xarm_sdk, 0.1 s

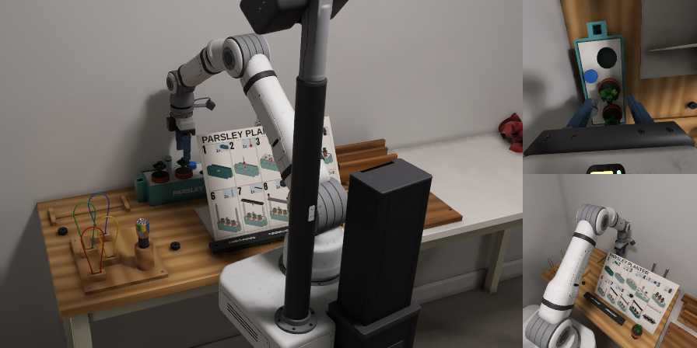R 695 18 152, 1 0 -100, -98 18 -1, 65. Base. Camera -874 785 984, 74 -50 -46, -55 -84 3
arm.set_servo_cartesian([695.0, 18.2, 152.4, -179.5, 0.1, -100.4])
arm.set_gripper_position(499)
base.move(0.0, 0.0, 0.0)

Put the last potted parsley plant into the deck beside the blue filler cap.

arm.set_servo_cartesian([691.5, 16.7, 217.1, -179.6, 0.1, -100.4])
